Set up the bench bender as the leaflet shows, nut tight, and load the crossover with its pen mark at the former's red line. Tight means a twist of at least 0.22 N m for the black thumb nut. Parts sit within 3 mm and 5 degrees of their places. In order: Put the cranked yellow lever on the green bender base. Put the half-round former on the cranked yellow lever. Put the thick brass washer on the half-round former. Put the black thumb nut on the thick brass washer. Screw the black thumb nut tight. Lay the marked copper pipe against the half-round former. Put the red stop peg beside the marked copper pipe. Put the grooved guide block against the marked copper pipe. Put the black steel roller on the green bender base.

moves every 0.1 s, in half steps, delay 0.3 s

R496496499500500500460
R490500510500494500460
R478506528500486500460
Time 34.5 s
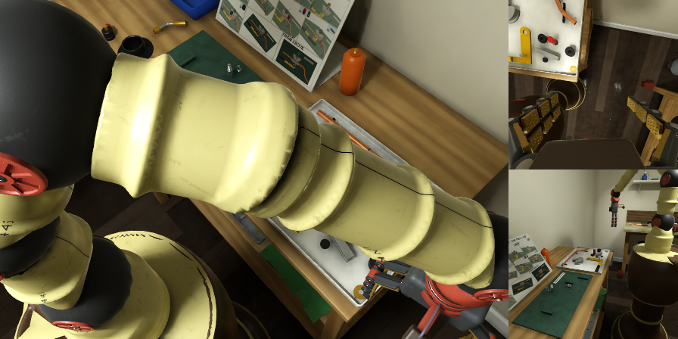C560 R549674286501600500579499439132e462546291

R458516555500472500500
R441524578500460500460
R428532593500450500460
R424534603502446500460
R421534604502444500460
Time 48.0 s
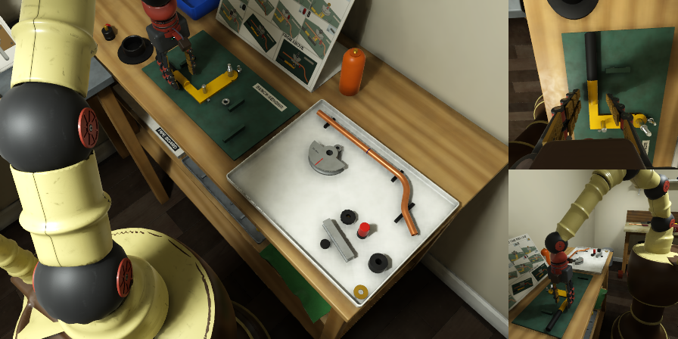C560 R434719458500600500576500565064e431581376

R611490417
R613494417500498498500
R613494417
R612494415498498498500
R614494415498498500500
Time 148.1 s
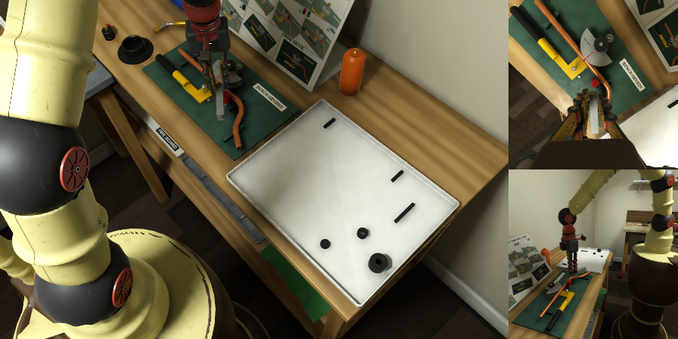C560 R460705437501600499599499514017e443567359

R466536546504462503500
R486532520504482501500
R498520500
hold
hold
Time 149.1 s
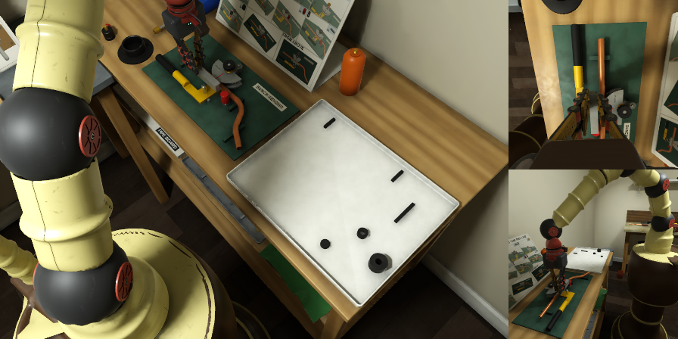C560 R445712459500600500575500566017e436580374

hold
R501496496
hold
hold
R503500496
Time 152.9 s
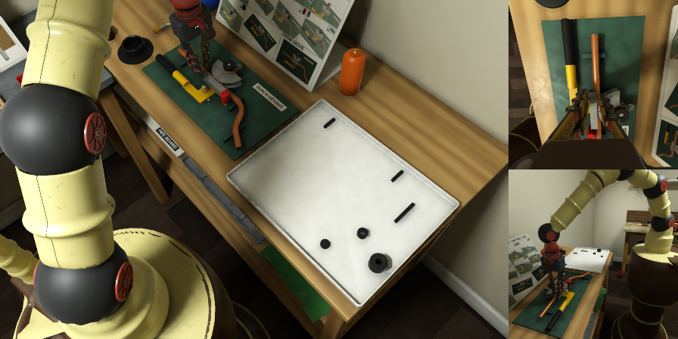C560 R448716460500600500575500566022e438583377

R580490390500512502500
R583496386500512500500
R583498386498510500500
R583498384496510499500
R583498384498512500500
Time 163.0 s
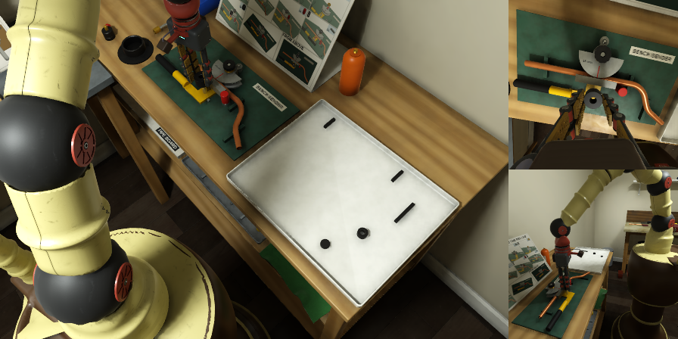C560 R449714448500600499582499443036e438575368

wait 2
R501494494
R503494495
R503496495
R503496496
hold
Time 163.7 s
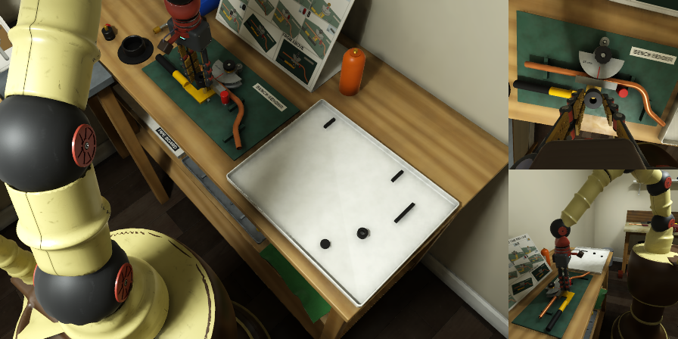C560 R449714448500600500582500443036e438576369

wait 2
R498498498
R498502498
R496508497
R496508497
R498508498
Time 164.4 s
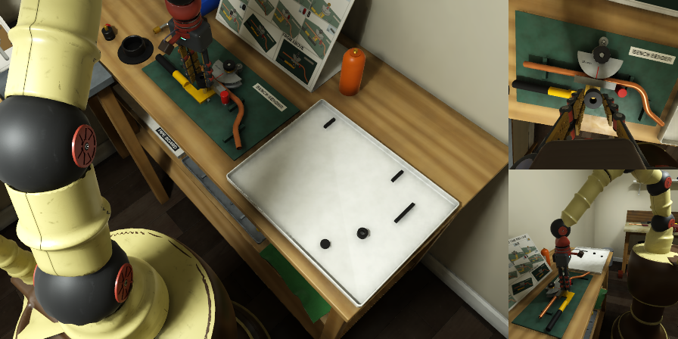C560 R449714448500600500582500443036e438576369

R500506498
R500508498
R500508498
R501508496
R501506496
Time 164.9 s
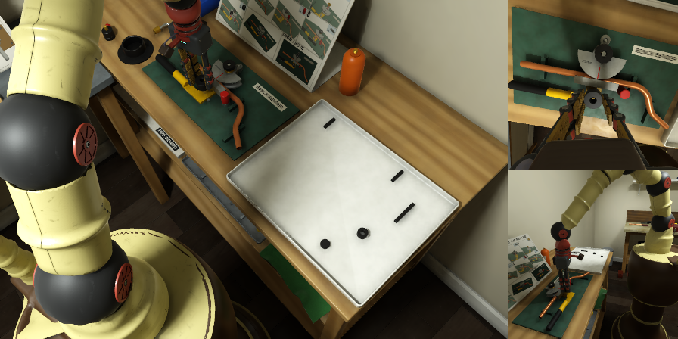C560 R449717448500600500582500443036e438577370

R501506496
R498506498
R500508498
R500508498
R501508496
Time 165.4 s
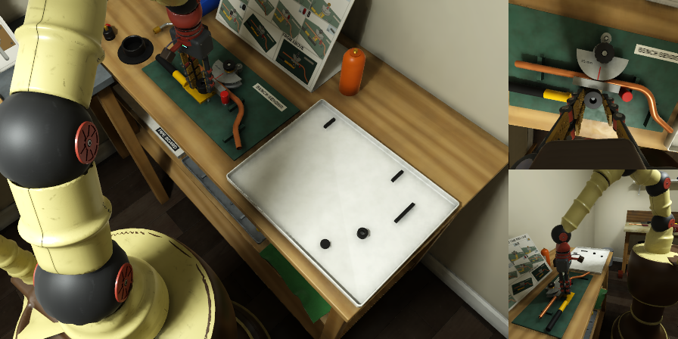C560 R449720448500600500582500443036e438579371

R499504496
R499500496
hold
hold
hold
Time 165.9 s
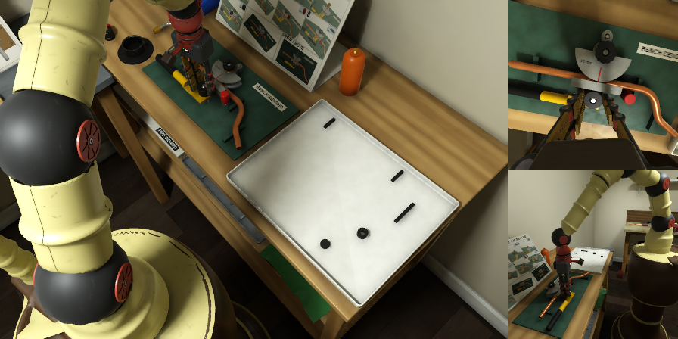C560 R449723448500600500582500443036e439581373

R500498498500500500515
R500498498500500500510
hold
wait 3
R501492496
R501476496
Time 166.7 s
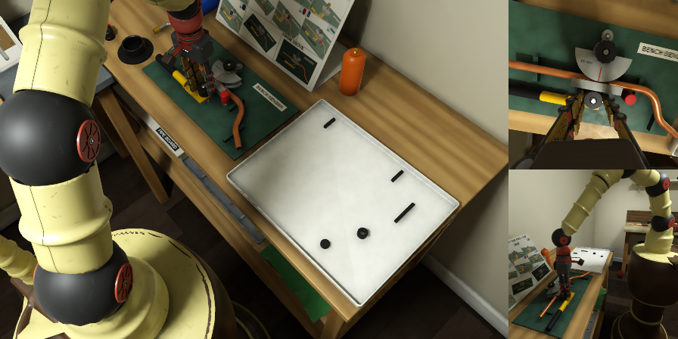C560 R449723448500600500582500443043e439581373

R501454496
R499434496
R495424493
R486418487
R476418479
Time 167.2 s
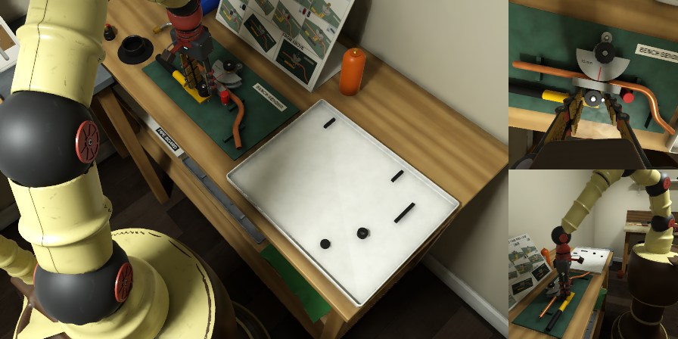C560 R449720448500600500582500443047e438579371

R468418469
R464422466
R468434469
R476454477
R488474487
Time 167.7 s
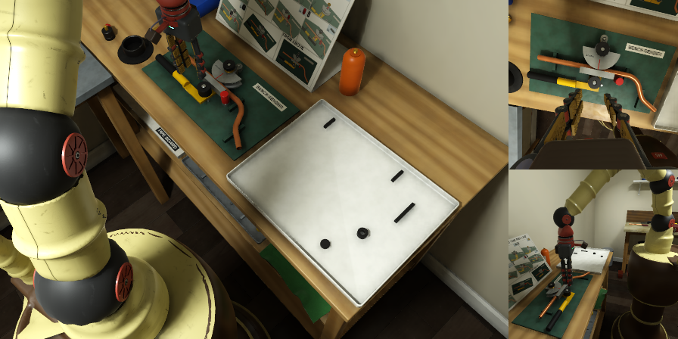C560 R444701444500600501582500443047e435567361

R497490493
hold
hold
hold
hold
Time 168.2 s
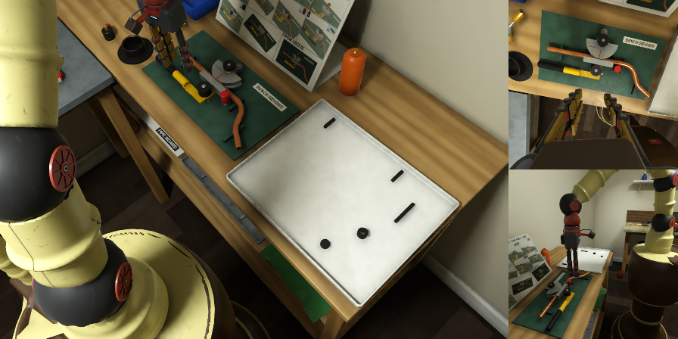C560 R439691440500600500582500443047e433561354

hold
R501496496
hold
hold
hold
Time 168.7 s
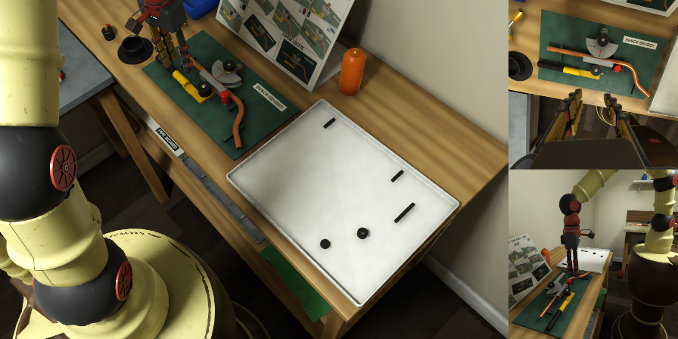C560 R439691440500600500582500443047e433561354

hold
hold
hold
hold
hold
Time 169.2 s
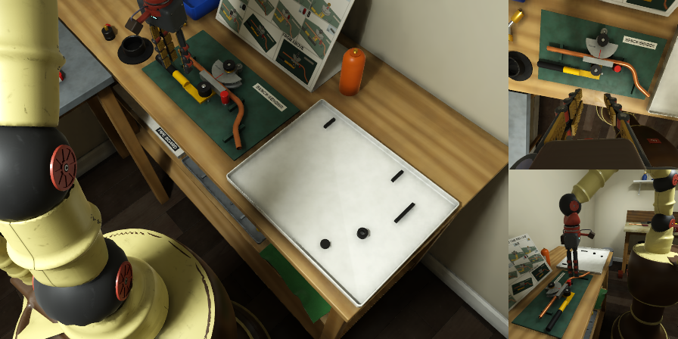C560 R439691440500600500582500443047e433561353

done
